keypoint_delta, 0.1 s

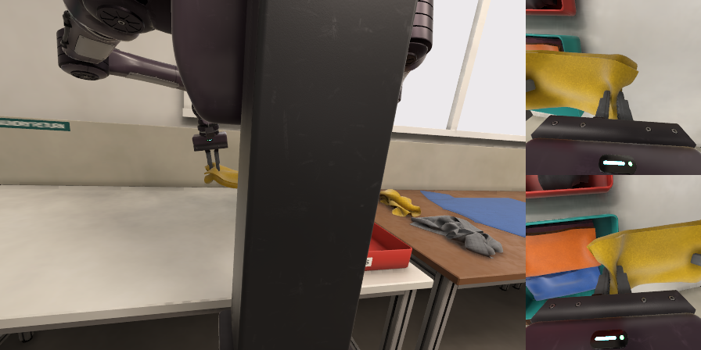R 23 181 849, -19 98 11, -96 -17 -20, 12. L -157 182 815, 14 98 17, -97 16 -15, 12. Base. Camera 1191, 2 23 97, 100 -7 0

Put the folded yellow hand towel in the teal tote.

R500500500497499499506501501 L501500500504499501494500499 B500449500
